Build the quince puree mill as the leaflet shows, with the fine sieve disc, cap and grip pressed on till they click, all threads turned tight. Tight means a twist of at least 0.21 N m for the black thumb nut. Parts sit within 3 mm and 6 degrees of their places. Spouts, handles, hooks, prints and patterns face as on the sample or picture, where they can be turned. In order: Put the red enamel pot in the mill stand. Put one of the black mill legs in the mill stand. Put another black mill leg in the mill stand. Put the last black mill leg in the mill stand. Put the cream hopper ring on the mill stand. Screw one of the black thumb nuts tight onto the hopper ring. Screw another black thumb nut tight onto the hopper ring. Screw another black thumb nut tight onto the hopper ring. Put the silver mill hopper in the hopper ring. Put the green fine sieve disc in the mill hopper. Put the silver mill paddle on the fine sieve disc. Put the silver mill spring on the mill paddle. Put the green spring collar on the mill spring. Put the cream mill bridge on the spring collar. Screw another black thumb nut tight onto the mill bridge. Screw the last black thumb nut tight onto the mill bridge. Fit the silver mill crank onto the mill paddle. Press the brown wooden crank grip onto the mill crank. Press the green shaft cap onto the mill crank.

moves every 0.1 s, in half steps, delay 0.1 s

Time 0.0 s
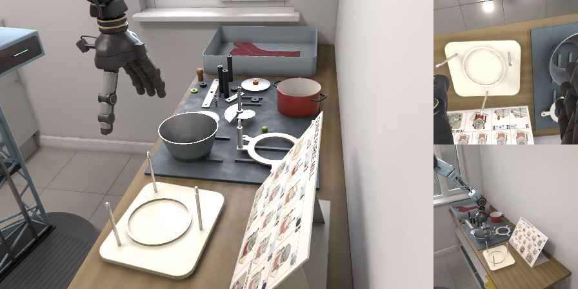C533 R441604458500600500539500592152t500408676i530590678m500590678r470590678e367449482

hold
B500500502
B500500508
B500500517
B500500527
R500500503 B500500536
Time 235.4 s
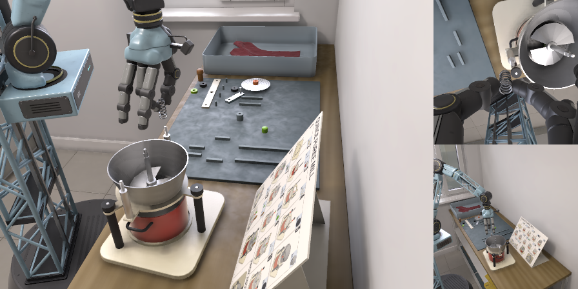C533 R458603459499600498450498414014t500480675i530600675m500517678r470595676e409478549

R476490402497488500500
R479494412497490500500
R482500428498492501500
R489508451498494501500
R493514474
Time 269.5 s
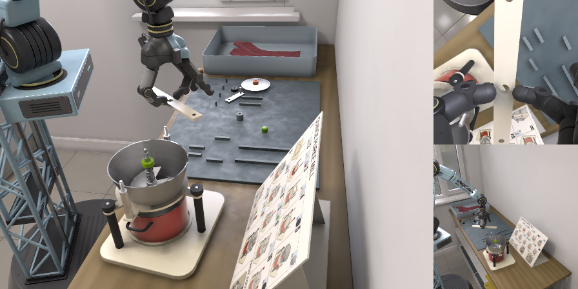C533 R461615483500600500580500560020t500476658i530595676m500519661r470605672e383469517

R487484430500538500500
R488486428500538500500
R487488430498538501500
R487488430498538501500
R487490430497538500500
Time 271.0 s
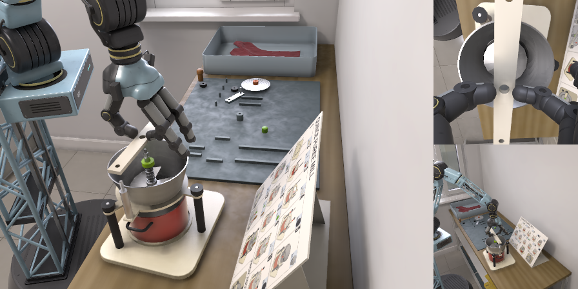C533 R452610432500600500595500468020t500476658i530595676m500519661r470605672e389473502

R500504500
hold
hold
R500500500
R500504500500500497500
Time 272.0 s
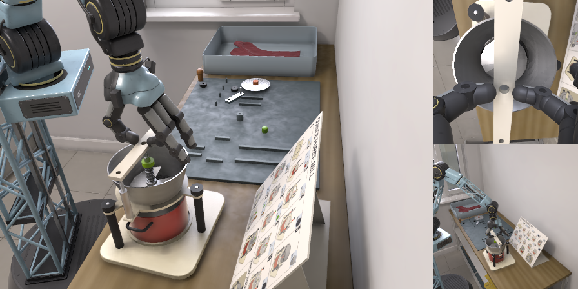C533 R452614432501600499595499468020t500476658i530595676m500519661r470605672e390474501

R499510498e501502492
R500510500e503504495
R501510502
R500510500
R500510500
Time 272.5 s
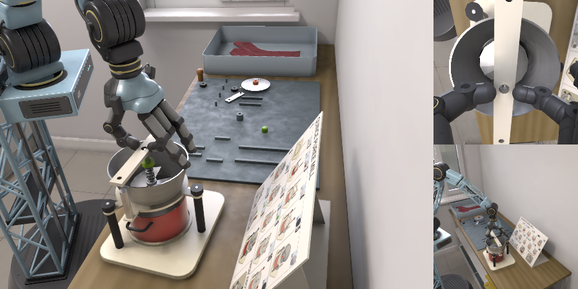C533 R452617432502600499595498468020t500476658i530595676m500519661r470605672e390475499

R500510500
R500510500
R500510500
R498512501
R498512501
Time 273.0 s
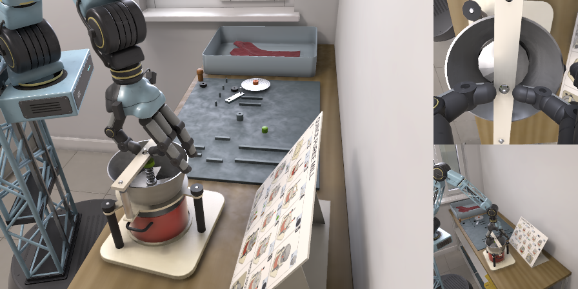C533 R452620432502600499595498468020t500476658i530595676m500519661r470605672e392475497

R500512500
R501510502
R501510502
R501506502
hold
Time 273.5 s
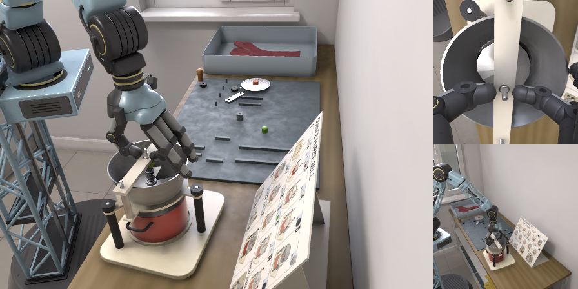C533 R452623432502600499595498468020t500476658i530595676m500519661r470606672e393476496

hold
Rt500505498m500491496r500501499
Rt500500501m500499500r500501500
Rt500499500m500501500
Rt500499500r500502499
Rt500498500m500502500
Rt500498500m500502500r500499501
Rt500495500i500507497m500506500r500504497
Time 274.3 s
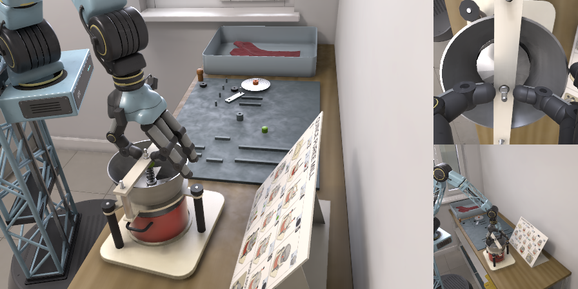C533 R452623432502600499595498468021t500475659i530595676m500520661r470606671e393476496

Rt500493499i500517491m500509499r500510493
Rt500495499i500519489r500508495
Rt500498500i500516490r500514489
Ri500512491r500508494
Rt500506500i500512490m500498500r500511491
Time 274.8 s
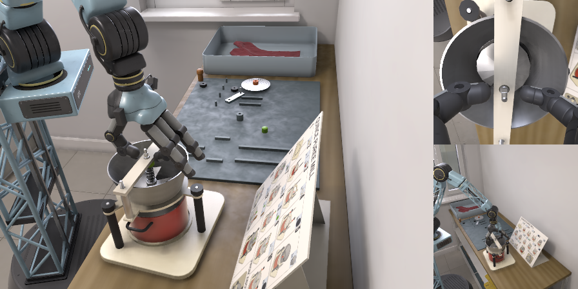C533 R452623432502600499595498468036t500469658i530613666m500528660r470614666e393476496

R500500500500502500500t500508500m500495500r500507494
Rt500506500i500505495
Rm500495500
Rt500497500m500495500
Rm500495500
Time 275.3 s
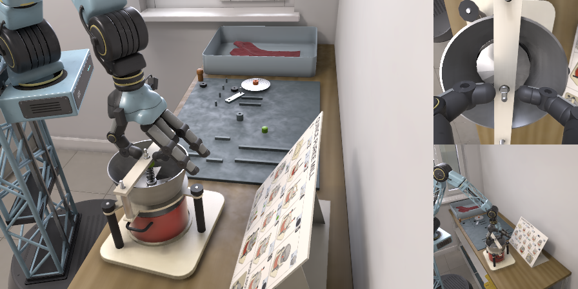C533 R452623432502600499594498467026t500475658i530624657m500524660r470623659e393476496

Rm500495500
Rm500495500
Rm500495500
R500500503m500495500
Rt500502500m500499500
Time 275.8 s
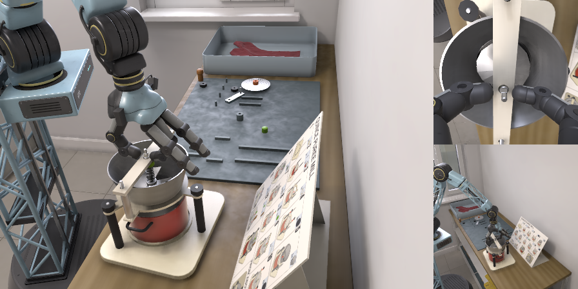C533 R452623432502600499594498467022t500472658i530624657m500517660r470622659e393476496

Rt500504499i500498502m500497498r500501499
Rt500507498i500496504m500493496r500498502
R498500501t500508497i500493506m500489494r500494505
Ri500492506r500491507
Rt500509496i500492506m500487493r500491507
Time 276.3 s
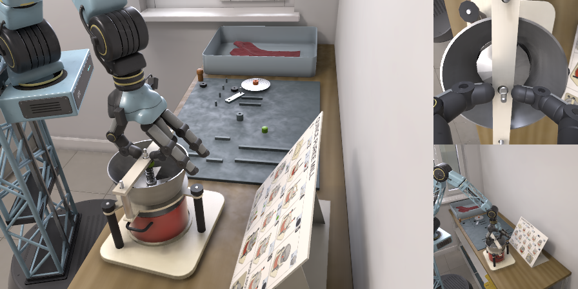C533 R452623432502600499594498467020t500474658i530621660m500517660r470620662e393476496

R500500500i500492506r500494505
R503500500i500492505r500497502
Ri500492505r500498501
Ri500492505r500497502
Ri500492505r500497502
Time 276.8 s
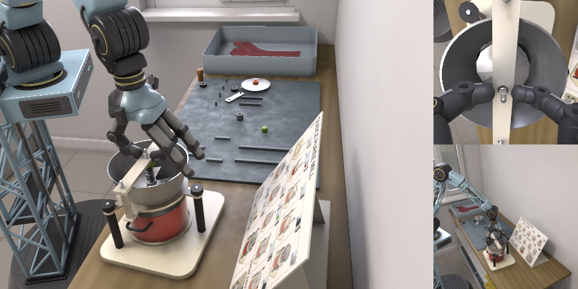C533 R452623432502600499594498467020t500474658i530609669m500517660r470609670e393476496

Ri500492505r500496502
Rt500507497i500495503m500490495r500498501
Rt500502499i500501499m500497498r500501499
Rt500499500i500505497m500501500r500503498
hold
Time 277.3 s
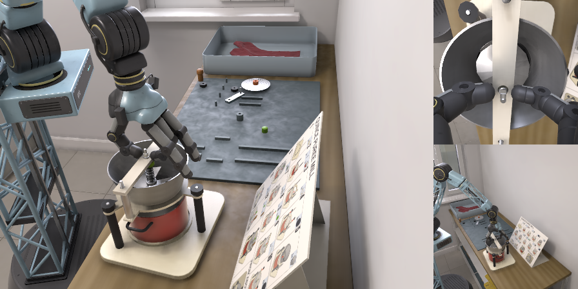C533 R452623432502600499594498467020t500474658i530600674m500517660r470605672e393476496

Rt500498500m500501500
Rt500498500m500502500
Rt500496500i500509495m500507500r500507495
Rt500494500i500514491m500510500r500512491
R500500500i500515489r500514490
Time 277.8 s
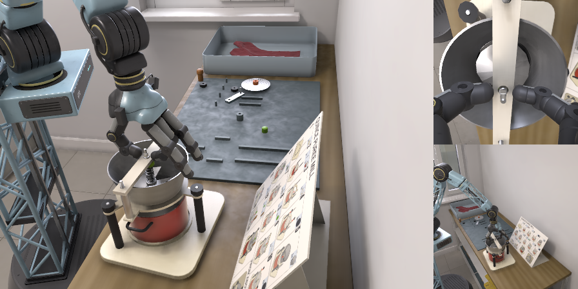C533 R452623432502600499594498467024t500472658i530606670m500520660r470608670e393476496

Rt500498500i500511491r500511492
Ri500507494r500507494
R500498500t500501500i500505496
R500490500r500502498
R500482500r500505496
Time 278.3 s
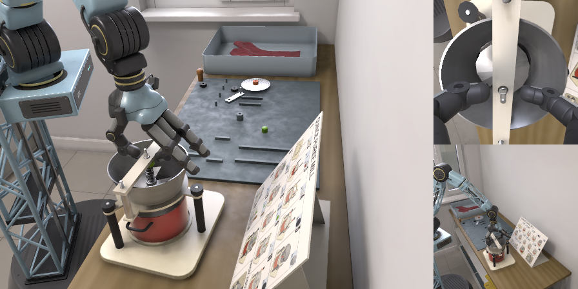C533 R452623432502600499594498467036t500468658i530623658m500528661r470621660e393476496

R500476500
R500476500r500503497
hold
R500496500
R500500500
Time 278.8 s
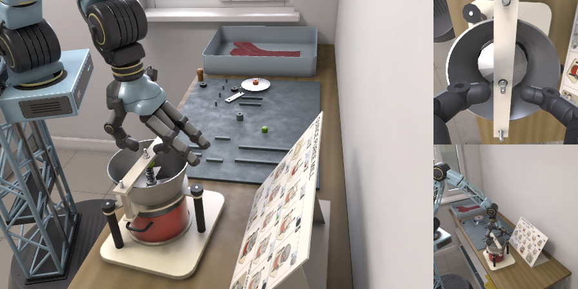C533 R452618432502600499594497467036t500469658i530625657m500528661r470625657e391475498

hold
Rm500501500
Rt500493507m500508506
Rt500477518m500527517
Rt500457520m500548518
Rt500447512m500553511
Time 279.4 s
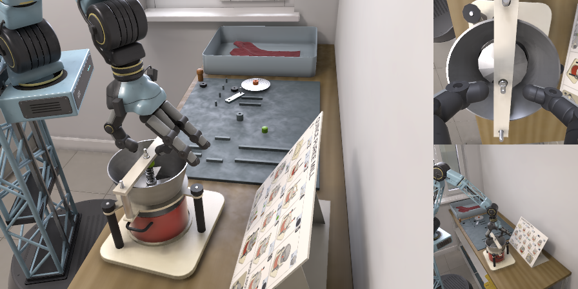C533 R452618432502600499594498467051t500462665i530625657m500537668r470624657e391475498

Rt500463504
Rt500477498m500518498
Rt500489497
Rt500494498
R500498500
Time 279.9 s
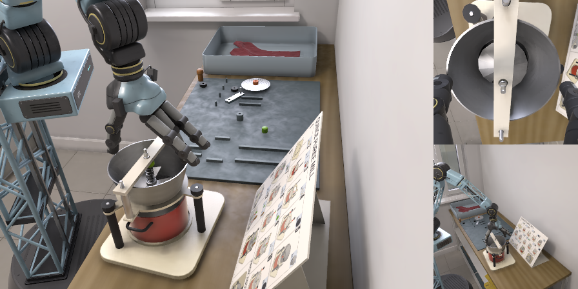C533 R452618432502600499594498467152t500410677i530625657m500590678r470624657e391475498

R500490500
R500478503t500501500m500499500
R502460514t500505500m500495500
R505450530500498500500t500508500m500492500
R509462559500496500500t500510500m500490500
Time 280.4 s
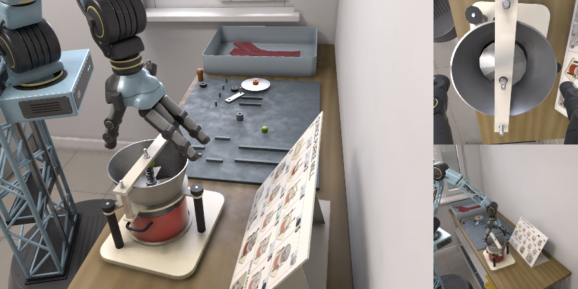C533 R452614433502600499594498467152t500409676i530625657m500588678r470624657e389474501

R510480584501494502500t500510499m500490499
R511498604501492502500t500509499m500489499
R513504613501492502500t500507499m500489499
R513510616501492502500t500506500m500489500
R513512613500492500500t500506500m500489500
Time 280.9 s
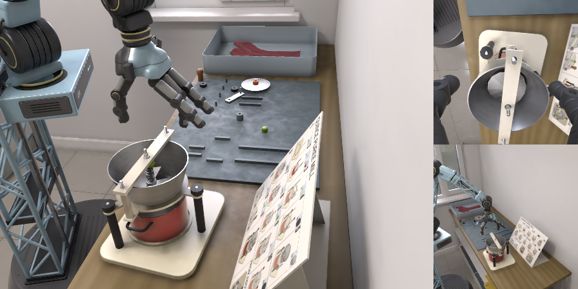C533 R455609455502600499596498472125t500423676i530625657m500572678r470624657e383469513

R513518613500492500500t500507500m500489500
R513520613501492502500t500508500m500489500
R513524613501492502500t500509500m500489501
R514526610503492500500t500509500m500488501
R512526611502492499500t500509500m500488500
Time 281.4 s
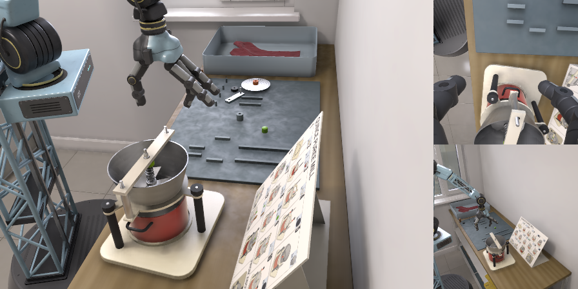C533 R459614484501600499598499479100t500432676i530625657m500556678r470625657e380468521

R514526610502492499500t500509500m500488500
R513528613501492502500t500509500m500489500
R513528613501492502500t500509500m500489500
R514528610503492500500t500509500m500490500
R512526611503492500500t500509500m500494500
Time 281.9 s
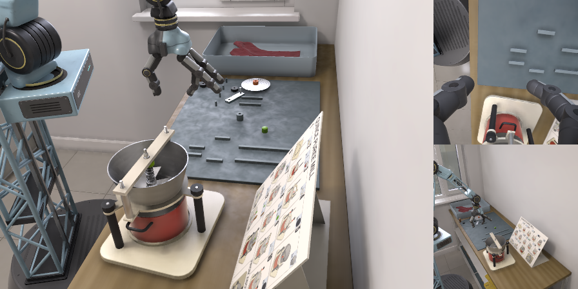C533 R462621513501600499599499486071t500444676i530625657m500539678r470625657e383468526

R514526610502494499500t500511500m500496500
R515526612502492499500t500512500
R512526611503492500500t500512500e543510513
R512526611503492500500t500503500m500498500e547514515
R514528610501492502500t500503499i500499501m500493498r500498502
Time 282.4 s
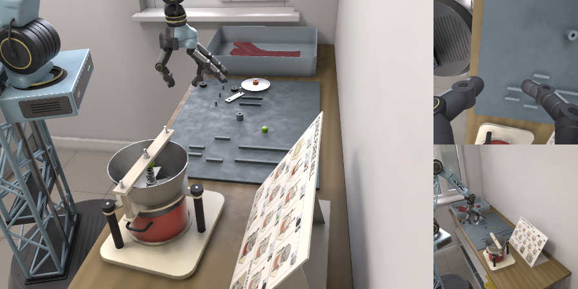C533 R465628542501600499600499493050t500459676i530625657m500532678r470624657e392470531

R513528613500492500500t500502500i500500499m500499500r500501500
R513528613502492499500t500506500m500501500
R512526611502492499500t500505500
R512526609503492500500t500502499i500502498m500498499r500499501
R514526610503492500500t500502500i500505496m500501500r500500499
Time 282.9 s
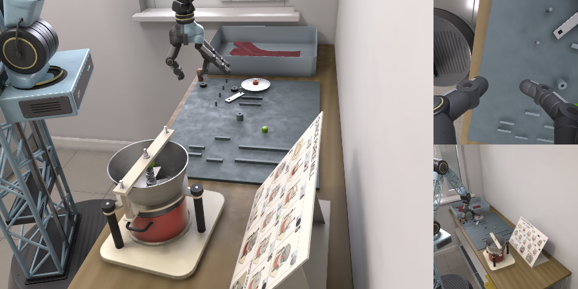C533 R468635571500600499600500500043t500464676i530621661m500530678r470625657e405475540

R514526610503492500500
R512526611502492499500
R512528611500494500500r500505496
R512530611500494500500r500505496
R513538603502492499500
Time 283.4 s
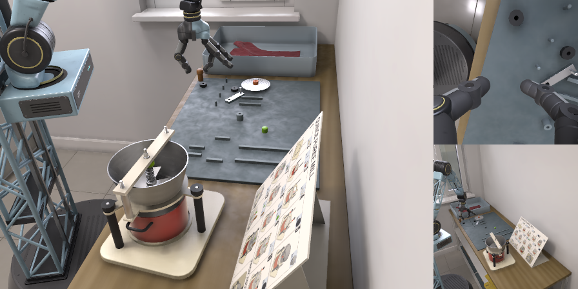C533 R472642600500600499600500507042t500466676i530625657m500531678r470620661e418483554

R511546591502492499500e547544552
R507558563e546546544
R505564536503498500500e540542537
R501552513e528530526
R500534503e516518512
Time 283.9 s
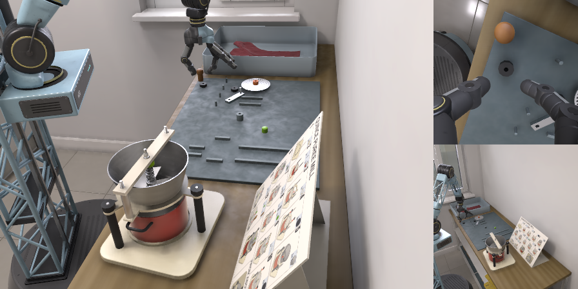C533 R474655620499600499599501512042t500466676i530625657m500531678r470625657e429494568

Re507506505
hold
hold
hold
hold
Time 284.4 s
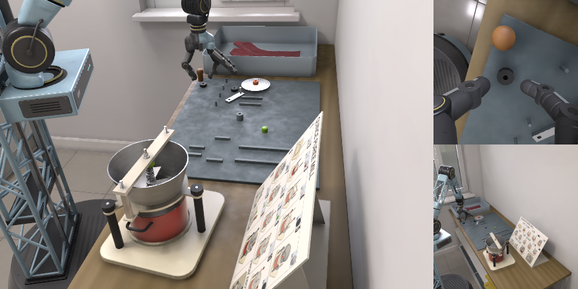C533 R474659621500600500599500512042t500466676i530625657m500531678r470625657e431496570

hold
R502508499
R502516499
R502528499
R502532499499500498500t500502500m500499500
R500530500t500505500m500495500
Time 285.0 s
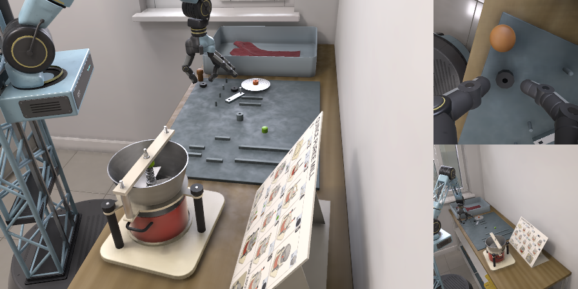C533 R475664621500600500599500512042t500466676i530625657m500531678r470625657e433498571

R498520501t500505500
R500510500t500505500m500495500
Rt500505500m500495500
Rt500505500m500495500
Rt500505500m500495500
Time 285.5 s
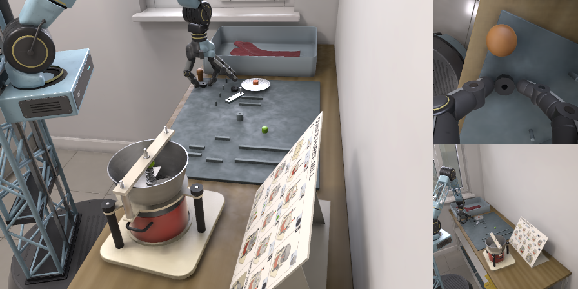C533 R475667621500600500599500512029t500472676i530625657m500525678r470625657e435501574

Rt500505500m500495500
Rt500502499i500499501m500497499r500499501
Rt500506498i500496503m500490497r500497503
Rt500510496i500493506m500484494r500493506
Rt500511496i500493506m500483493r500491507
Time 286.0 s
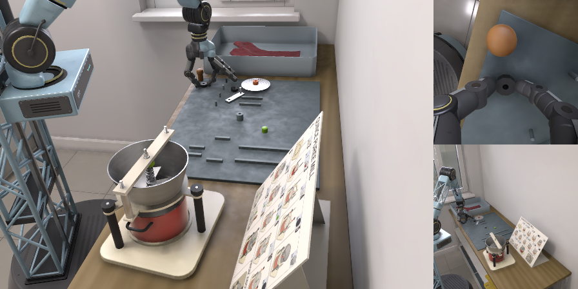C533 R475667621500600500599500512024t500475676i530623659m500522678r470624658e435501574

Rt500512496i500492506m500482493r500492507
R499498498i500492506r500492506
R499488498i500492506m500483494r500492506
R499476498i500492505r500492505
R499454496i500492505r500492505
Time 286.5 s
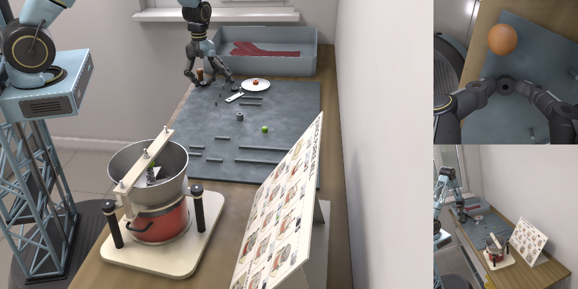C533 R475666621500600500599500512022t500476676i530612667m500521678r470611668e434500573

R498436489500498500500i500492505r500494504
R497420469500494500500i500492505r500493504
R497416444500490500500
R494428420501486502500r500498501
R491446402500482503500r500498501
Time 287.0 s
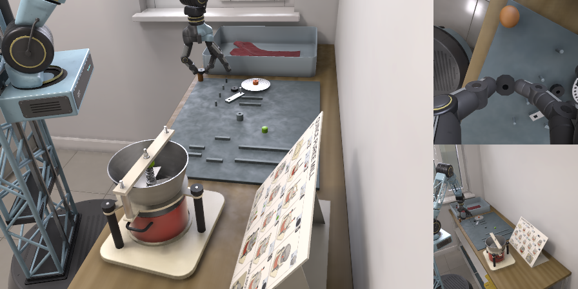C533 R474648612501600500599499517022t500476676i530600674m500521678r470601674e425489563

R491462392498480501500
R491470389498480501500e464470425
R489472390498480501500e464472428
R491472389498480501500
R491472389500480500500
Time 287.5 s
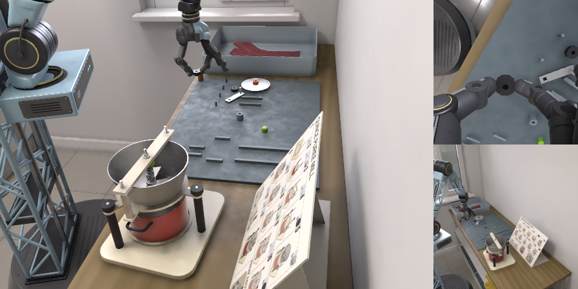C533 R471639584500600500594500534022t500476676i530600675m500521678r470600674e415480543

R491472389500480500500
R491472389498480501500
R489472390498480501500
R492472390498480501500
R491472389498480501500
